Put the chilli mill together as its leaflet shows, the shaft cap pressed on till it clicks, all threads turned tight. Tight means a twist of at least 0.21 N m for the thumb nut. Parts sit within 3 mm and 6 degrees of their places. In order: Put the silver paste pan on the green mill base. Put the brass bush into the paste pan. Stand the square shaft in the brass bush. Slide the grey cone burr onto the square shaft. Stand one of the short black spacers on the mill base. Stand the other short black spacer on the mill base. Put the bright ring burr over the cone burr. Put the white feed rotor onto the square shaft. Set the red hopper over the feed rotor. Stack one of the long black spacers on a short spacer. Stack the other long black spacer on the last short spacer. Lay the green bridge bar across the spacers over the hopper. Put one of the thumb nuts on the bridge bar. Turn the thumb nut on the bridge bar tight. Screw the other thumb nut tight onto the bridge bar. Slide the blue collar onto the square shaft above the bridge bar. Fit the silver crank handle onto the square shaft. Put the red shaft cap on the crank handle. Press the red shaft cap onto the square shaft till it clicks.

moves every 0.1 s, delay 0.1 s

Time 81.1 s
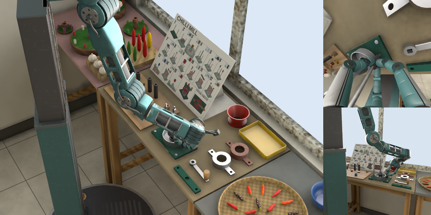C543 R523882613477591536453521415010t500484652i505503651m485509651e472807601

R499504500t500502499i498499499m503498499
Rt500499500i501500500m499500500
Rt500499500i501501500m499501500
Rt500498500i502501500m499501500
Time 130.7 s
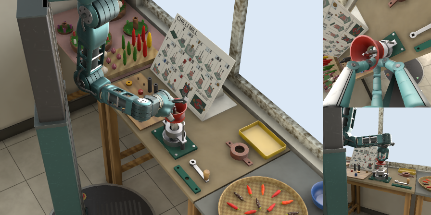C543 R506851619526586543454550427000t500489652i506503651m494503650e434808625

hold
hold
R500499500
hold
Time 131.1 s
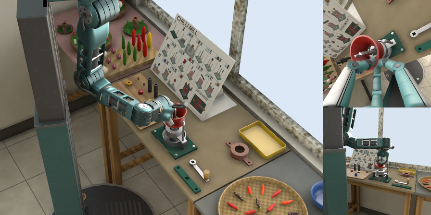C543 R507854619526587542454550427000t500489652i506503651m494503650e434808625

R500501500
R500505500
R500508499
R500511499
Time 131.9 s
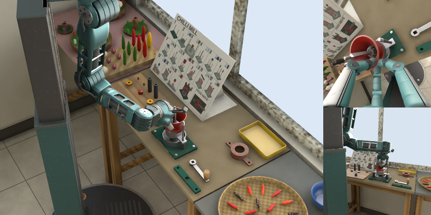C543 R507861618527586543454550427000t500489652i506503651m494503650e434808624

hold
hold
R499501500
R499503500500500501500
R500505500
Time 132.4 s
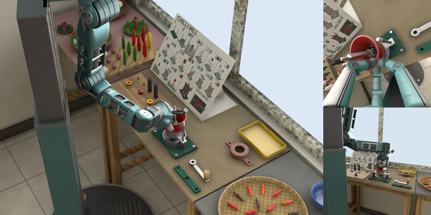C543 R507862618527587542454550427000t500489652i506503651m494503650e434808624

R500505500
R500505500
R500505500
hold
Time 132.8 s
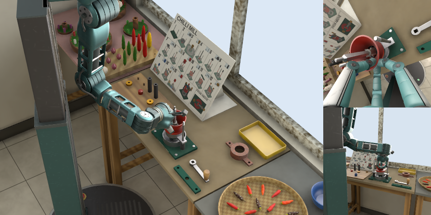C543 R506864619526587542454550427000t500489652i506503651m494503650e435808624

hold
hold
R500500500t500511494i488493492m512493492
Rt500501500i499500500m501500500
Rt500499500i501500500m499500500
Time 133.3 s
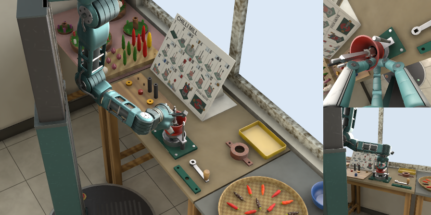C543 R506865619526587542454550427000t500489652i506503651m494503651e435808623

Rt500499500i501501500m499501500
Rt500499499i502501499m498501499
Rt500498499i502501499m498501499
Rt500493499i508504500m493504500
Ri508505501m492505501
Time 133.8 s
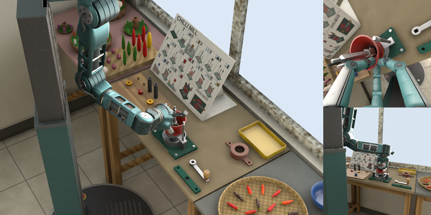C543 R506865619526587542454550427006t500486652i508505651m492505651e435808623

Rt500496501m493504502
Ri504502501
R498495497t500501500
R495485493
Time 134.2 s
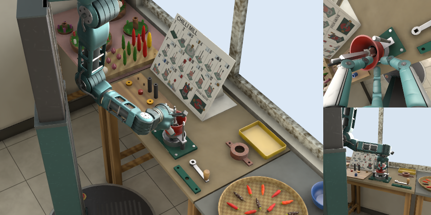C543 R506865619526587543454550427021t500480653i516509652m484509652e435808623

R495483492
hold
R499498499
hold
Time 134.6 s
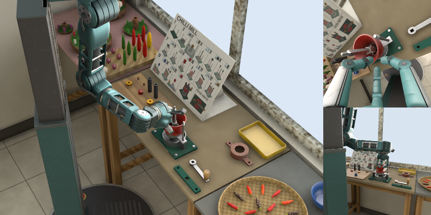C543 R505860616526587542454550427021t500481652i516509652m484509652e435808625

hold
R501479502495498502500
R502458506491496504500
R503449514489495505500
R505452522488494506500
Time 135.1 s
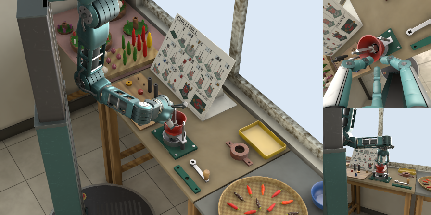C543 R505851617522590537454543422021t500481652i516510652m484509652e434808624

R507464534489495505500
R509478544491496505500
R510493550493496504500
R510505553495497502500
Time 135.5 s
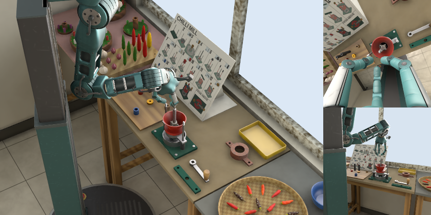C543 R507836630512597523458526413021t500481652i516510652m484509652e432809614

R508514553496498502500
R506519553497498502500t500497500i503502500m497502500
R503521552497498502500t500496500m496502500
R499523551496498502500
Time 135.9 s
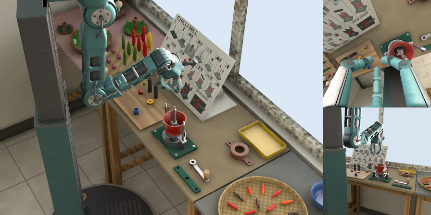C543 R511840652508598516460518410022t500481652i517510652m483510652e441810607

R493524550496498502500
R487526548496498502500
R480527544495498503500
R475528540495497503500
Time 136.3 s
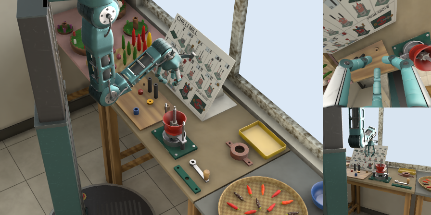C543 R508850673505599509462511408029t500477652i519511652m480512652e450811610

R473529536495497502500
R474530531496498502500
R481527523497499502500
R489522514498499501500
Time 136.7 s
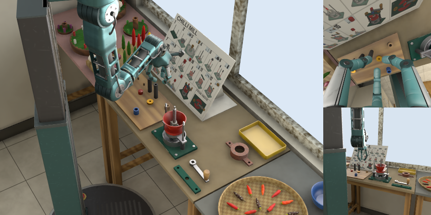C543 R497862688501600502465502406029t500477652i519511652m480512652e454810616

R495513507
hold
hold
hold
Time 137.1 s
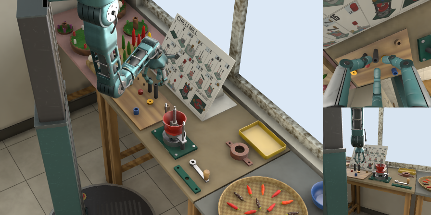C543 R494868692500600500466500406029t500477652i519511652m480512652e455810619

R500507499500500501500
R500514500t500502500i499499500m502499500
R501515500t500504500i497498500m504498500
R500510500
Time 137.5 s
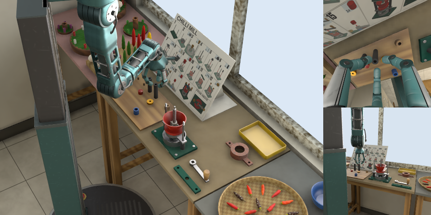C543 R494871692500600500466500406029t500477652i519511652m480511652e455810619

R500505500t500504500i497498500m504498500
Rt500504500i497498500m504498500
Rt500504500i497498500m504498500
Rt500499500i497498500m500500499
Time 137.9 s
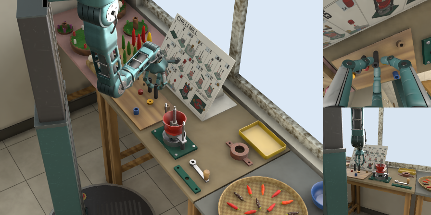C543 R494873692500600500466500406020t500482652i516509652m484509653e455810619

Ri496498500m500500499
hold
Ri496498500
Ri496498500
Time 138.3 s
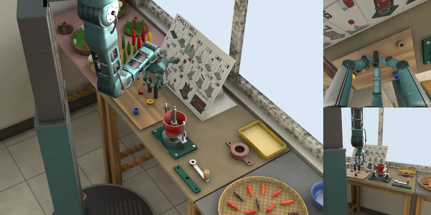C543 R494873692500600500466500406018t500481652i512507652m484509652e455810619

Ri496498500
Ri498499500
Rt500503499i496498498m504498499
Rt500506498i494497496m507496497
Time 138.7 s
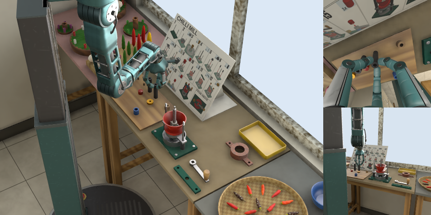C543 R494873692500600500466500406016t500481652i509505653m484509652e455810619

Rt500504499i496497497m506497498
Rt500505498i495497497m506497497
Ri494496496m507496496
Rt500506497i493496496m508496496
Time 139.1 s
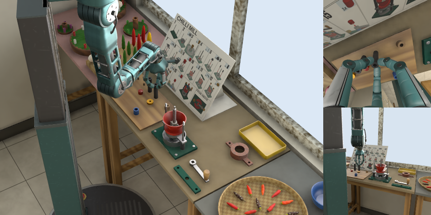C543 R494873692500600500466500406014t500482652i509505652m485509652e455810619

hold
hold
R502484498
R505468495
R516462485500501500500
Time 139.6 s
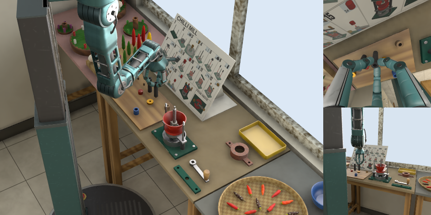C543 R495869692500600500466500406013t500482652i508505652m485509652e455810619

R528465474500502500500t500507497i492496495m509495495
R536469467500502500500t500508497i491495495m510495495
R537472465499502500500t500509496i490494494m511494494
R535474463499502500500
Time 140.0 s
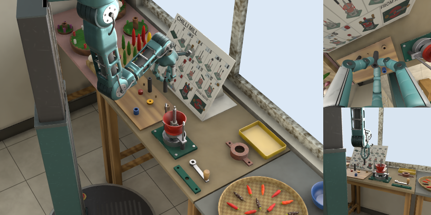C543 R507855681500600501464501407013t500483652i508505651m485508652e456810617

R533474461499502500500
R527474457499502500500
R521474454499502500500
R515476451
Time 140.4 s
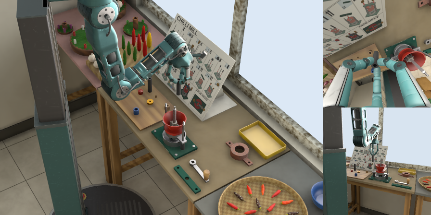C543 R520842661500600500461500408012t500483652i508505651m485508651e460810615

R510477449500502500500
R505478447
R501479446499502500500
R499481446
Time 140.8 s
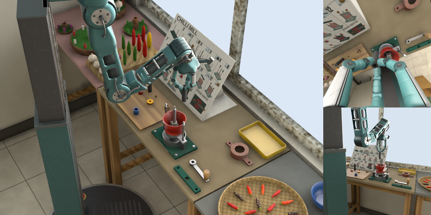C543 R523834641500600501459501409012t500483652i508505651m485508651e460810613

R498484446499502501500
R498493449499502501500
R498504455499502501500
R498513471
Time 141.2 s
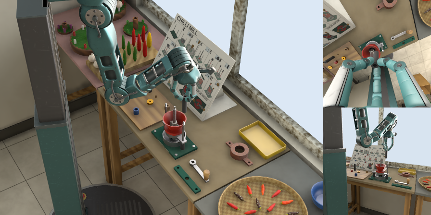C543 R522829619500600501457501410012t500483652i508505651m485508651e461810609

R499516489
R500512499
Ri491495495m511494494
hold
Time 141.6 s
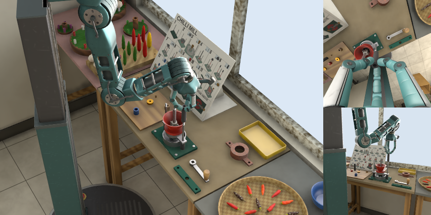C543 R522834614499600500456500410012t500483652i508505651m485508651e459810609

hold
hold
R500502500501501500500
R500505500502501499500
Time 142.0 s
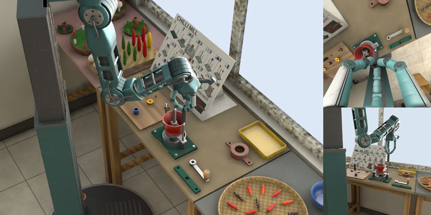C543 R522834614499600500456500410012t500483652i508505651m485508651e459810609

R500506500502500499500
R500505500
R500505499
R500505499
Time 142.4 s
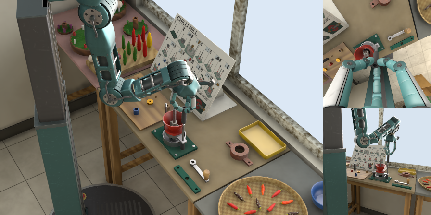C543 R522836614500600502456502410012t500483652i508505651m485508651e457810609

R500504500
hold
hold
hold
R500513500m512495494
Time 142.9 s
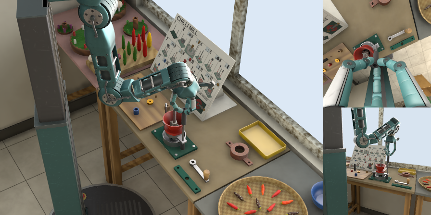C543 R522838614500600502456502410012t500483652i508505651m485508651e456810609

R500527500m512495494
R499537500t500508496i493496496m510496495
R500539500t500507497i495497497m508497496
R499536500i493496497m510496496
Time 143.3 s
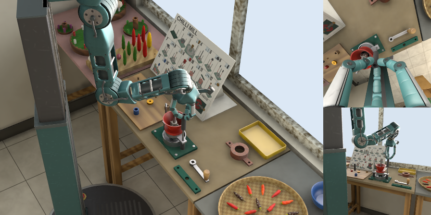C543 R522847614500600502456502410012t500483652i508505651m485508651e453811610

R500528500t500508496i492495496m511495495
R500519500t500509496i491495495m512495494
R500512500t500506498i495497497m508497497
Rt500502499i498499499m503499499
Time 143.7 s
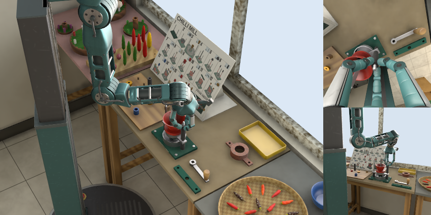C543 R522860614500600502456502410013t500483652i508505652m485508652e450811610

R500501500t500499500i501500500m499500500
Rt500499500i501501500m499501500
Rt500498500i502501500m498501500
Rt500498500i502501500m498501500
Rt500498500i502501500m498501500
Ri505503500
